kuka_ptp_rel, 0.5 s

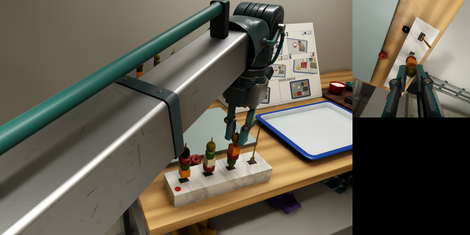R joints 60 101 153 152 0 -102 2, 430 -647 133, 0 0 -100, -88 -47 0, 18. Torso joints 579. Base. Camera 70 -347 442, 79 -34 -52, -38 -92 3

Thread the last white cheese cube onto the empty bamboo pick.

PTP_REL {A1 0.00, A2 0.46, A3 0.7, A4 0.7, A5 0.00, A6 -0.45, A7 -0.25}
GRIP(29.4)
